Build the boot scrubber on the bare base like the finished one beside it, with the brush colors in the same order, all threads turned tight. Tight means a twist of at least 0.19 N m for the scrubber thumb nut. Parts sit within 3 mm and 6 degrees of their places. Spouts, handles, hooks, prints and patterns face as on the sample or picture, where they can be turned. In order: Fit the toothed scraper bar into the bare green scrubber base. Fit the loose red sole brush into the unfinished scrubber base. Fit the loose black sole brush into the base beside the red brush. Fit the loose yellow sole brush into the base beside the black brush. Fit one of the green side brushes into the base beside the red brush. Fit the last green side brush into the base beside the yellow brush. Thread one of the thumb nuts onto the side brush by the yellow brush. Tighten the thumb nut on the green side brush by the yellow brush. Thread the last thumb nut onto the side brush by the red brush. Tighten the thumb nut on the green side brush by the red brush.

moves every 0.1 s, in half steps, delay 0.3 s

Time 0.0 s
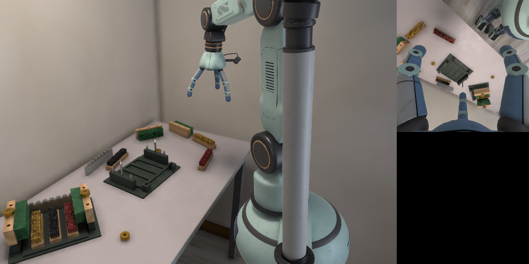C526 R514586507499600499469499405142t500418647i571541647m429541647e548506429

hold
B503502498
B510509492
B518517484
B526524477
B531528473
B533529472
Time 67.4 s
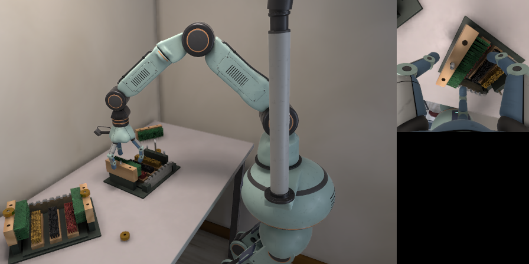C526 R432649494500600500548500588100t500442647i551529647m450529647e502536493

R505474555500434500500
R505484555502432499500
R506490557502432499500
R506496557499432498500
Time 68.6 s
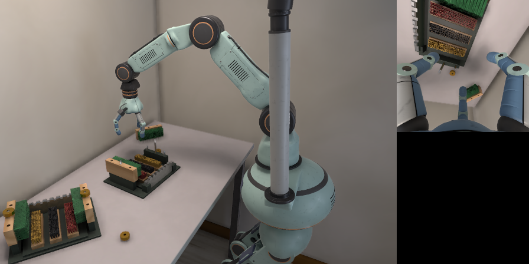C526 R435636529500600499417500556100t500442647i551529647m450529647e509533507

R504510558500432500500
R506512557500432500500
R506514557502432499500
R505514555502432499500
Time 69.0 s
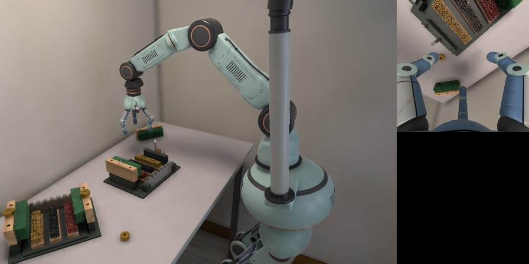C526 R435638540500600500401500514100t500442647i551529647m450529647e508535511

R506514557500432500500
R506516557500432500500
R505516555500432500500
R506516557502432499500
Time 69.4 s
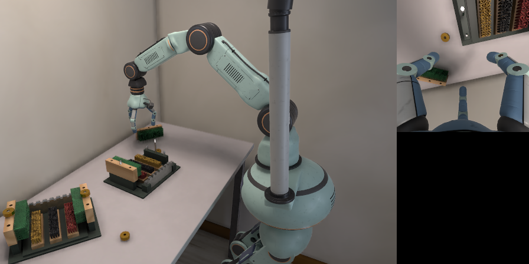C526 R436641553500600500407500463100t500442647i551529647m450529647e507539517

R506518557502432499500
R505520555500432500500
R504520558500432500500
R504520558500432500500
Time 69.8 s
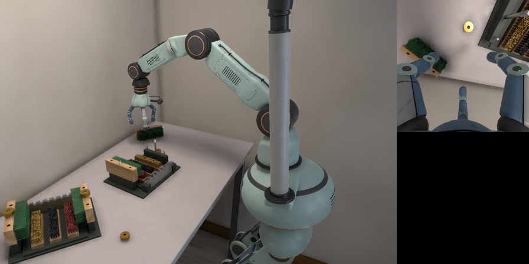C526 R438645566500600500437500422100t500442647i551529647m450529647e506545524

R505522555500432500500
R506524557502432499500
R507526559502432499500
R505526555500434500500
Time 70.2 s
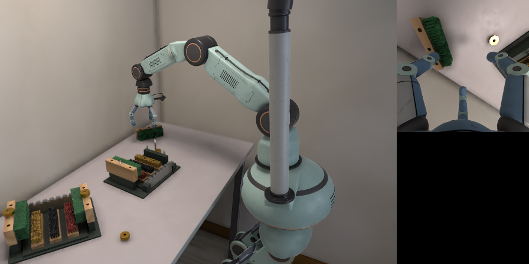C526 R438649578500600499484499401100t500442647i551529647m450529647e504552531

R504528551500440500500
R503526537501454502500
R501522522501472502500
R501512509
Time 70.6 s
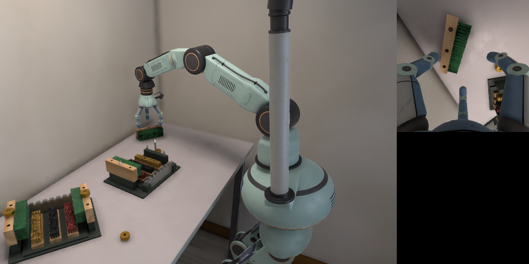C526 R439655590500600500534500406100t500442647i551529647m450529647e503562538

hold
R500498500500500500500
hold
hold
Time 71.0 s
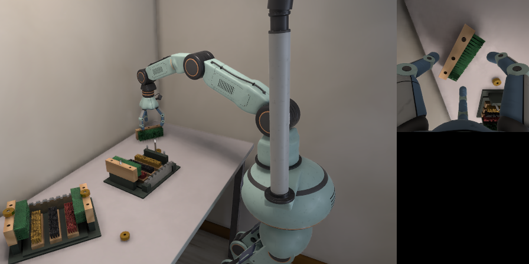C526 R440659595500600500550500413100t500442647i551529647m450529647e503568541

hold
R500514500
R498528501
R498544501
R498554501
